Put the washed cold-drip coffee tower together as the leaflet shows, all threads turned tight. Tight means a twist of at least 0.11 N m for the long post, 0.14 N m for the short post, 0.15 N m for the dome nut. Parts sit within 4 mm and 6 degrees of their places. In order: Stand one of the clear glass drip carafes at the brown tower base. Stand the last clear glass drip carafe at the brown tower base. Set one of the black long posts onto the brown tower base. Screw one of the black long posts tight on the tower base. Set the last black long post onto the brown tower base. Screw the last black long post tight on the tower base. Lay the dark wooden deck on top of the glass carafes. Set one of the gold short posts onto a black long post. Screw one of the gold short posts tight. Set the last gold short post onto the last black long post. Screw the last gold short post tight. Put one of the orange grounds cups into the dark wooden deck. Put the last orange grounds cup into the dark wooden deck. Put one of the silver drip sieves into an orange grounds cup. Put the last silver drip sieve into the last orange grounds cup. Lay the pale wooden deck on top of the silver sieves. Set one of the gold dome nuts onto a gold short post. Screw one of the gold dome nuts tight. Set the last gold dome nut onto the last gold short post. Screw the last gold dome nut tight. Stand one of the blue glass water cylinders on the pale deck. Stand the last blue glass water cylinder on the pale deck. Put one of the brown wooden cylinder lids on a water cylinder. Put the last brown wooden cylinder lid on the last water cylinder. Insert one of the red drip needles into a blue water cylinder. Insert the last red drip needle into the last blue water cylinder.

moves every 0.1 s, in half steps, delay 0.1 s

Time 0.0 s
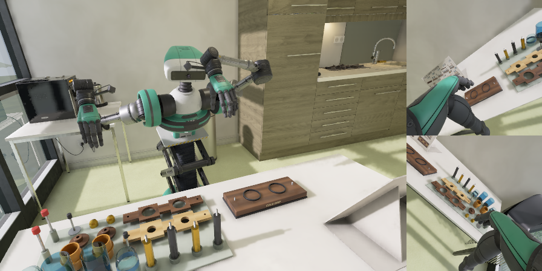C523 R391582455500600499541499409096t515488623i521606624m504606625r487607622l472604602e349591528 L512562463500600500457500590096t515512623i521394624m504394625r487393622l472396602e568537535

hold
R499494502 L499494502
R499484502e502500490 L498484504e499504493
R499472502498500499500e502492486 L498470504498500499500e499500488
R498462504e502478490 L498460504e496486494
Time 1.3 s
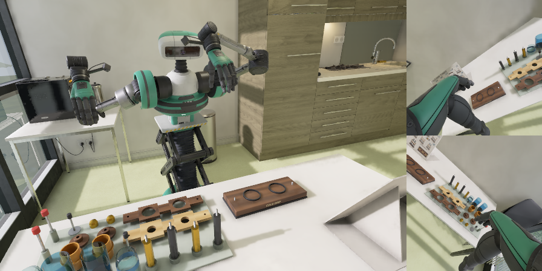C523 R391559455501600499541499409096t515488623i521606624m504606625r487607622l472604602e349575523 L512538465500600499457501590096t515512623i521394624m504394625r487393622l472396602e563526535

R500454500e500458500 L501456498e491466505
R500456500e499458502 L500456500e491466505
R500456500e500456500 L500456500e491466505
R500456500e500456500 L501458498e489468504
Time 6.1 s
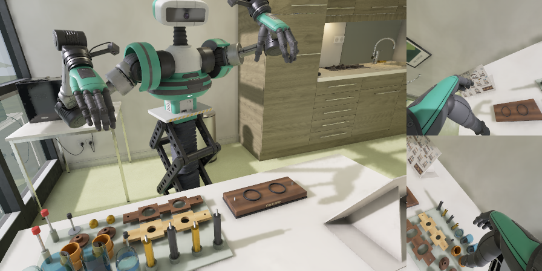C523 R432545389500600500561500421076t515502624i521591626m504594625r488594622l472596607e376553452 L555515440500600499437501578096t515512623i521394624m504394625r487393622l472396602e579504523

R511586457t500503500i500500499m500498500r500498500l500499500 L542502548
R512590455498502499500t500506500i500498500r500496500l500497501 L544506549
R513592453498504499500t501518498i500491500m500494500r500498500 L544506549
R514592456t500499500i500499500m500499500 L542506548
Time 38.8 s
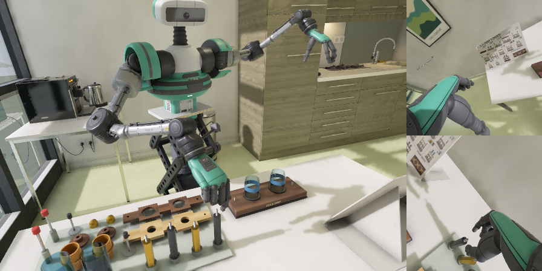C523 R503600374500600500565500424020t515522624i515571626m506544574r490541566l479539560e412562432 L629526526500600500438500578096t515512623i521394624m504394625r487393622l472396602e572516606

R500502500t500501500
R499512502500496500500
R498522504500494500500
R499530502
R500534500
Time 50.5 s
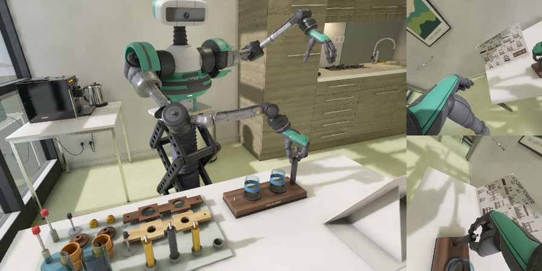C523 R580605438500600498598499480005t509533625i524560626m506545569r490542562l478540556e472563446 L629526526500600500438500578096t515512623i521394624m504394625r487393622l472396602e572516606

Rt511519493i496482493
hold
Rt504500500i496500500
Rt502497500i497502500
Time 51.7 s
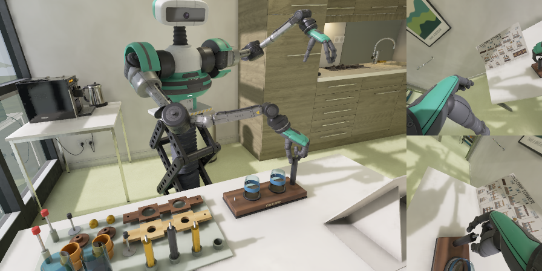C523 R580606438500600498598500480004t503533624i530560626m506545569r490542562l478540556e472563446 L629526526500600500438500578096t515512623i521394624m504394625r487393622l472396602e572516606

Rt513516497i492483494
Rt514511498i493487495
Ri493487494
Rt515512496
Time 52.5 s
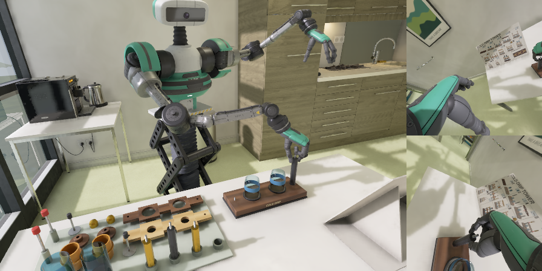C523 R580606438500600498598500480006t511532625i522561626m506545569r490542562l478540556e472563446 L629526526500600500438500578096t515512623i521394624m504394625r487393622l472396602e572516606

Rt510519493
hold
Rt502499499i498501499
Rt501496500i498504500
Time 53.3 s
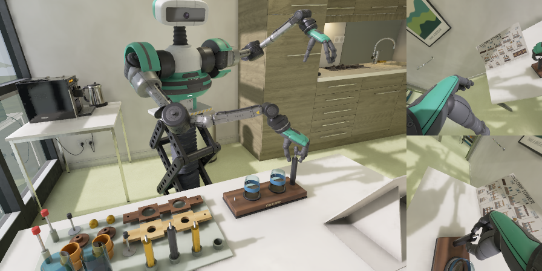C523 R580606439500600498598500480013t515527625i518566626m506545569r490542562l478540556e472563446 L629526526500600500438500578096t515512623i521394624m504394625r487393622l472396602e572516606

Rt489507500i510493500
Rt498509499i503491498
Rt507514498i495487496
Rt512517496i492483494
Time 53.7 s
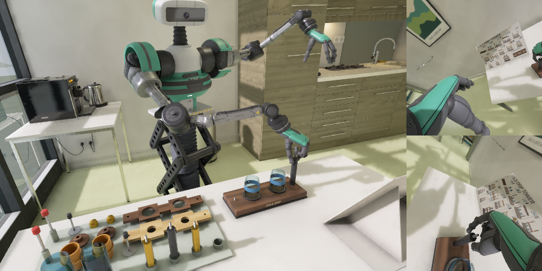C523 R580606438500600498598500480001t504535624i530558625m506545569r490542562l478540556e472563446 L629526526500600500438500578096t515512623i521394624m504394625r487393622l472396602e572516606

Rt514511498i493486495
hold
Rt514512497i493486495
Rt514513496i493486494
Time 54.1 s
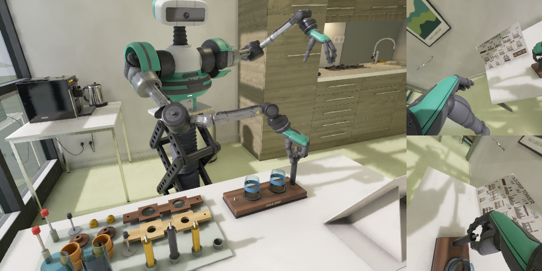C523 R580605438500600498598499480001t506535625i527558626m506545569r490542562l478540556e472563446 L629526526500600500438500578096t515512623i521394624m504394625r487393622l472396602e572516606

Rt514515494i493485493
hold
Rt512518493i496482493
Rt510519493i497482493
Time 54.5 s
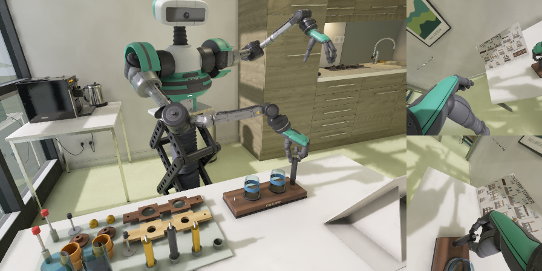C523 R580606438500600498598499480006t513532625i521561626m506545569r490542562l478540556e472563446 L629526526500600500438500578096t515512623i521394624m504394625r487393622l472396602e572516606

Ri498481493
Rt502500500i497500500
Rt501497500i499503500
Rt500496500i500504500
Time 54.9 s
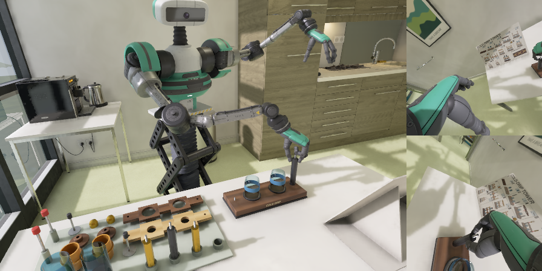C523 R580606438500600498598499480009t518530625i515563626m506545569r490542562l478540556e472563446 L629526526500600500438500578096t515512623i521394624m504394625r487393622l472396602e572516606

Rt497497499i503503499
R500500500t491499499i509501499
Rt486503500i513497500
Rt486506500i512494500
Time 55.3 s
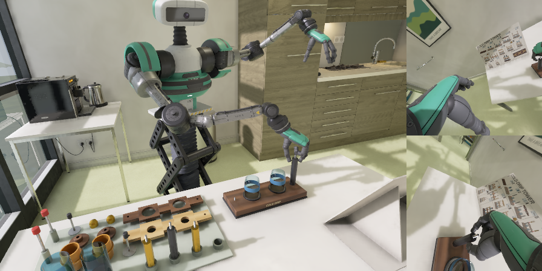C523 R580606438500600498598500480013t512527624i521566625m506545569r490542562l478540556e472563446 L629526526500600500438500578096t515512623i521394624m504394625r487393622l472396602e572516606

Rt493508500i506492500
Rt504512499i498488498
Rt511516497i492484495
Rt513516496i492483494
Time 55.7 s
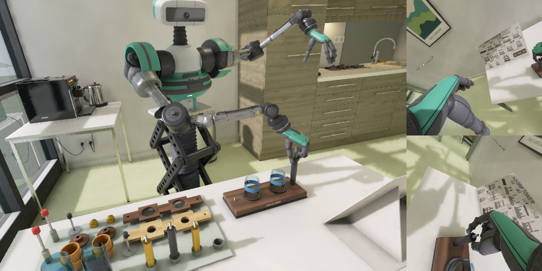C523 R580606438500600498598500480000t504536624i529557625m506545569r490542562l478540556e472563446 L629526526500600500438500578096t515512623i521394624m504394625r487393622l472396602e572516606

Rt514511498i493487495
Rt514511497
Rt515512496i493486493
Rt514514495i494485493
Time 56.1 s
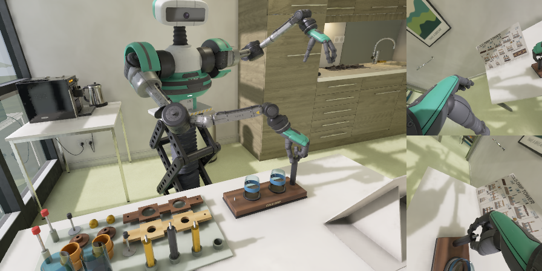C523 R580606438500600498598499480002t507534625i526559626m506545569r490542562l478540556e472563446 L629526526500600500438500578096t515512623i521394624m504394625r487393622l472396602e572516606

Rt514516494i494484493
Ri494483493
Rt511519493
Rt510520493
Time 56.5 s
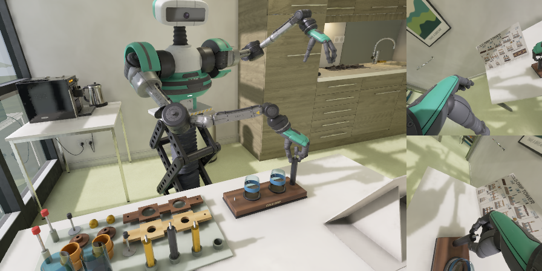C523 R580606438500600498598499480007t513531625i519562626m506545569r490542562l478540556e472563446 L629526526500600500438500578096t515512623i521394624m504394625r487393622l472396602e572516606

Ri500481493
Rt502498500i498502500
Rt501496499i498505500
Rt498496499i501504500
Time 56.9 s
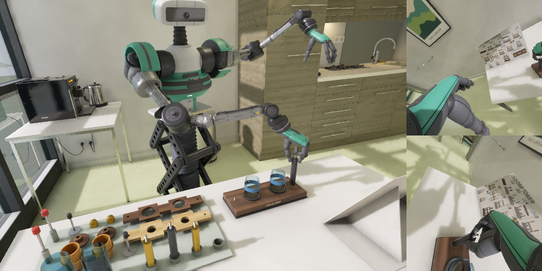C523 R580606438500600498598500480009t518530625i515563626m506545569r490542562l478540556e472563446 L629526525500600500438500578096t515512623i521394624m504394625r487393622l472396602e572516606

Rt493498500i506502500
Rt487501500i511498500
Rt485505500i513495500
Rt490507499i509493499
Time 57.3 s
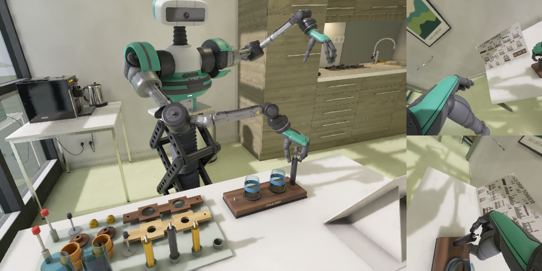C523 R580606438500600498598500480012t509528624i524565626m506545569r490542562l478540556e472563446 L629526526500600500438500578096t515512623i521394624m504394625r487393622l472396602e572516606

Rt500511499i502491498
Rt509515498i494486496
Rt513517497i492483494
Rt514511498i493486495
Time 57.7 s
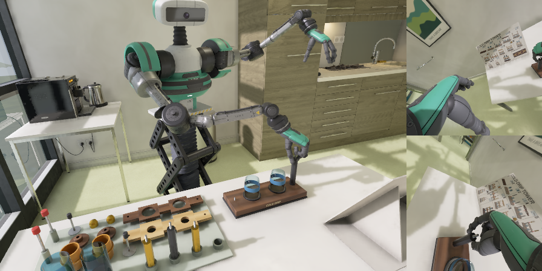C523 R580606438500600498598500480000t504536624i528558625m506545569r490542562l478540556e472563446 L629526526500600500438500578096t515512623i521394624m504394625r487393622l472396602e572516606

Ri494487495
Rt514512497
Rt514514496i493485494
Rt514515494i493485493
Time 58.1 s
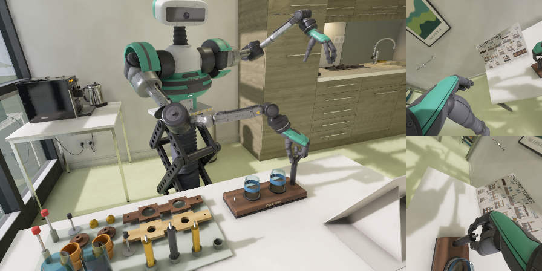C523 R580605438500600498598499480002t507534625i526559626m506545569r490542562l478540556e472563446 L629526526500600500438500578096t515512623i521394624m504394625r487393622l472396602e572516606

Rt514516494i494484493
Rt512518493
Rt510520493i499481493
hold
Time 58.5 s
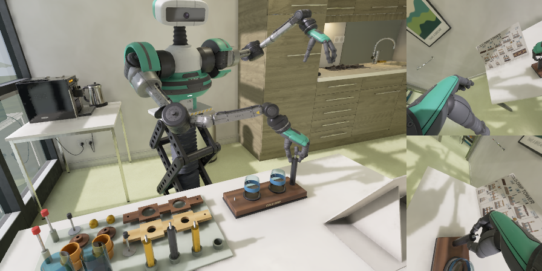C523 R580606438500600498598500480007t515531625i518562626m506545569r490542562l478540556e472563446 L629526525500600500438500578096t515512623i521394624m504394625r487393622l472396602e572516606

Rt502499500i497501500
Rt501496500i498504500
Rt501496499
Rt497497499i504503499
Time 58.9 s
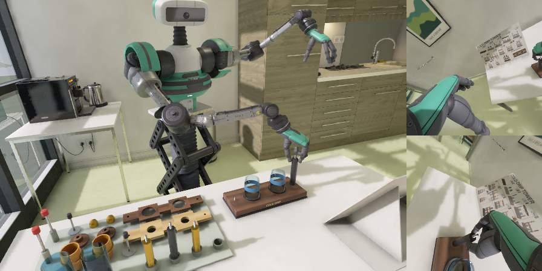C523 R580606438500600498598500480011t517529625i515565626m506545569r490542562l478540556e472563446 L629526526500600500438500578096t515512623i521394624m504394625r487393622l472396602e572516606

Rt490500500i510500500
Rt486504500i514496500
Rt487507500i512494500
Rt495509499i504492499
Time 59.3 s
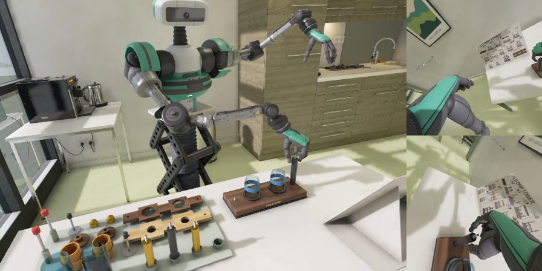C523 R580606438500600498598500480010t506529624i527564626m506545569r490542562l478540556e472563446 L629526526500600500438500578096t515512623i521394624m504394625r487393622l472396602e572516606

Rt505513499i496487497
Rt512516497i492483495
Rt515511498i493486495
hold
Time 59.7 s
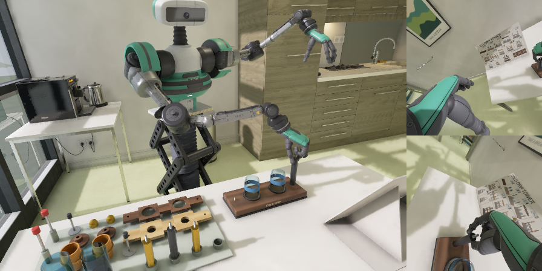C523 R580606438500600498598500480000t504537624i528557626m506545569r490542562l478540556e472563446 L629526526500600500438500578096t515512623i521394624m504394625r487393622l472396602e572516606

Rt514511497i493486494
Rt514513496
Rt514515495i493485493
Rt513516494
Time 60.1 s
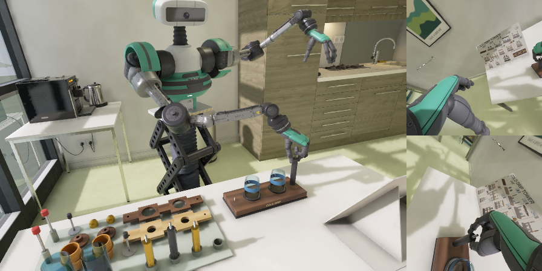C523 R580606438500600498598499480004t509533625i525560626m506545569r490542562l478540556e472563446 L629526526500600500438500578096t515512623i521394624m504394625r487393622l472396602e572516606

Rt513518493i495483492
Ri497482493
Ri498481493
Rt503500500i496500500
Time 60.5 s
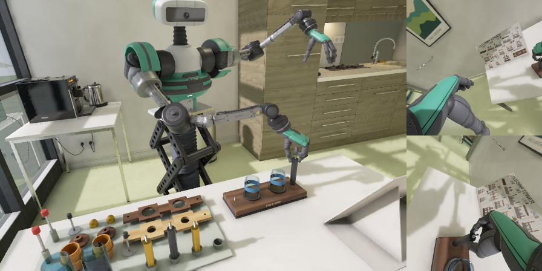C523 R580606438500600498598500480007t516531625i518562626m506545569r490542562l478540556e472563446 L629526525500600500438500578096t515512623i521394624m504394625r487393622l472396602e572516606

Rt502497500i497502500
Rt501496499i498504499
Rt499497499i502503499
Rt492499500i507501500
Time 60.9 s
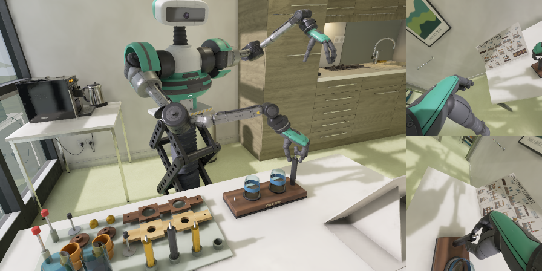C523 R580606439500600498598500480012t518528624i515565625m506545569r490542562l478540556e472563446 L629526526500600500438500578096t515512623i521394624m504394625r487393622l472396602e572516606

Rt487502500i512498500
Rt486506500i513494500
Rt492508500i508493500
Rt502511499i500489498
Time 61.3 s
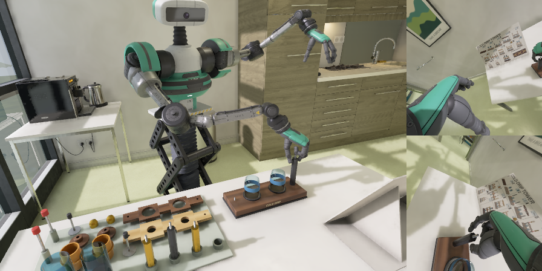C523 R580606438500600498598500480008t504531624i529562626m506545569r490542562l478540556e472563446 L629526526500600500438500578096t515512623i521394624m504394625r487393622l472396602e572516606

Rt510515498i493484496
Rt513516496i492483494
Rt514511498i493487495
Rt514511497
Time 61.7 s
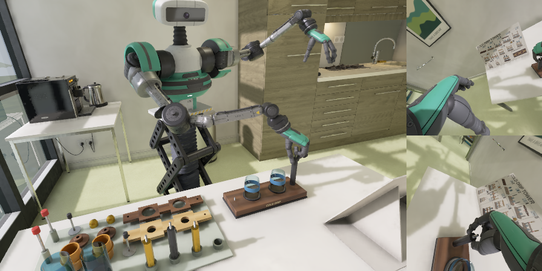C523 R580606438500600498598500480000t505536624i528557626m506545569r490542562l478540556e472563446 L629526526500600500438500578096t515512623i521394624m504394625r487393622l472396602e572516606

Rt514512497i493486494
Rt514514495
Rt513516494i493484493
Rt513517493
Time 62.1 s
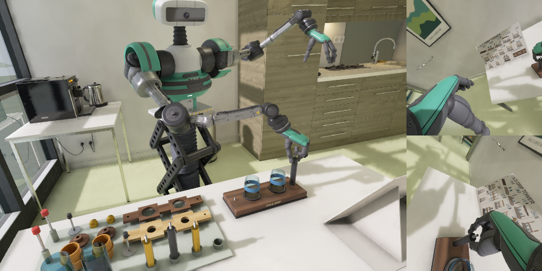C523 R580606438500600498598499480004t509533625i525560626m506545569r490542562l478540556e472563446 L629526526500600500438500578096t515512623i521394624m504394625r487393622l472396602e572516606

Rt512518493
Rt510520493
Ri500481493
Rt502499499i497501499
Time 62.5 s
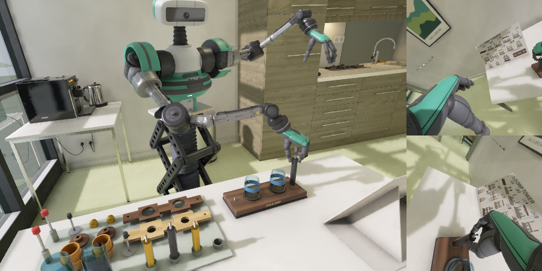C523 R580606438500600498598499480007t517531625i518562626m506545569r490542562l478540556e472563446 L629526525500600500438500578096t515512623i521394624m504394625r487393622l472396602e572516606

Rt501496499i498504499
Rt500496500i500504500
Rt495498500i505503500
Rt488501500i510499500
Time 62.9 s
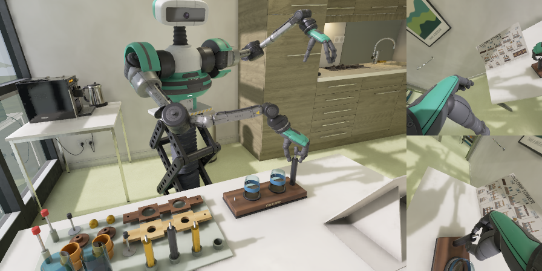C523 R580606439500600498598500480013t518527624i516566626m506545569r490542562l478540556e472563446 L629526526500600500438500578096t515512623i521394624m504394625r487393622l472396602e572516606

Rt485505500i513495500
Rt489507500i511493500
Rt497509500i503491499
Rt507514498i495487496
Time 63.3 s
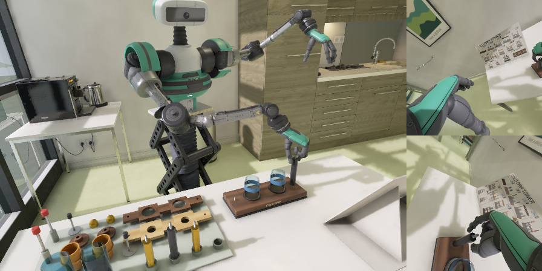C523 R580606438500600498598500480006t503532624i530561626m506545569r490542562l478540556e472563446 L629526526500600500438500578096t515512623i521394624m504394625r487393622l472396602e572516606

Rt513517497i492483494
Rt515511498i493486495
hold
Rt515512496i493486494
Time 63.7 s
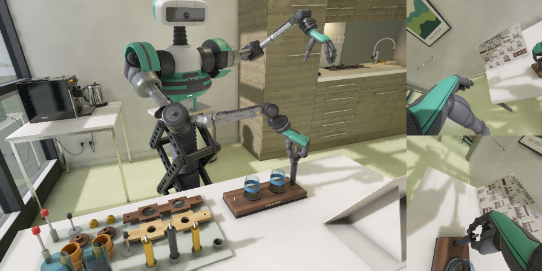C523 R580606438500600498598500480001t506536625i528558626m506545569r490542562l478540556e472563446 L629526526500600500438500578096t515512623i521394624m504394625r487393622l472396602e572516606

Ri493485493
Rt513515494
Rt513517494i494484493
Rt512518493i495483493
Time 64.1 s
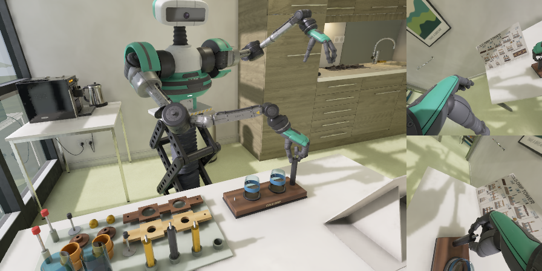C523 R580606438500600498598500480005t511532625i523560626m506545569r490542562l478540556e472563446 L629526526500600500438500578096t515512623i521394624m504394625r487393622l472396602e572516606

Rt511519493i496482493
hold
Rt502500500i498500500
Rt501497500i499503500
